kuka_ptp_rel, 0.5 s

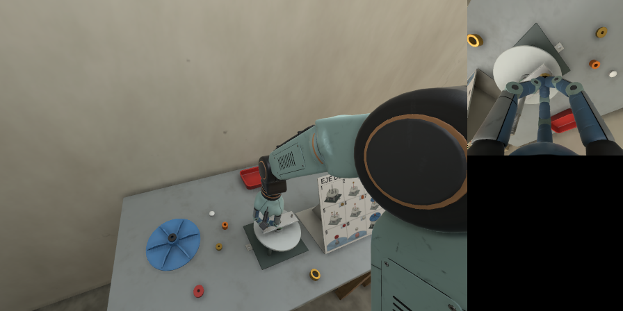R joints -6 15 117 -1 41 -27, 405 46 150, 1 0 -100, 83 56 0, 0, tips 0 -7 147, 6 3 147, -7 3 147. Torso joints 278. Base. Camera 56 200 721, 79 -9 -61, -12 -99 0

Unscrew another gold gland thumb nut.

PTP_REL {A1 -0.07, A2 -0.04, A3 0.02, A4 -0.03, A5 0.09, A6 -64.13}
